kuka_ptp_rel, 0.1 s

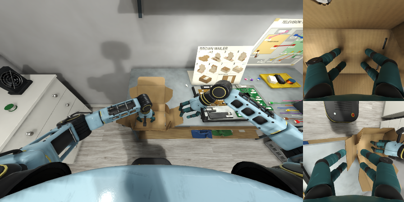R joints 21 61 -33 121 80 -80 -47, 383 -191 156, 0 41 -91, 2 91 41, 32, tips 19 -24 131, 19 24 131, -19 24 131, -19 -25 131. L joints 42 19 -74 90 43 -85 -26, 412 34 18, 5 0 -100, 2 100 0, 54, tips 18 34 130, 19 -37 130, -19 -26 130, -19 26 130. Torso joints 760. Base. Head 0 56. Camera 121 -3 668, 56 0 -83, 0 -100 0

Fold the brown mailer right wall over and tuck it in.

R: PTP_REL {A1 4.21, A2 -5.61, A3 -4.00, A4 -4.77, A5 -3.85, A6 -3.95, A7 1.45}
R: GRIP(31.6)
L: PTP_REL {A1 0.00, A2 -0.03, A3 -0.02, A4 0.03, A5 -0.03, A6 -0.03, A7 0.05}
L: GRIP(51.4)
L: SET_index({index_x 0.0, index_y -1.6, index_z 0.4})
L: SET_middle({middle_x 0.0, middle_y -1.4, middle_z 0.2})
L: SET_ring({ring_x 0.0, ring_y 1.3, ring_z 0.2})
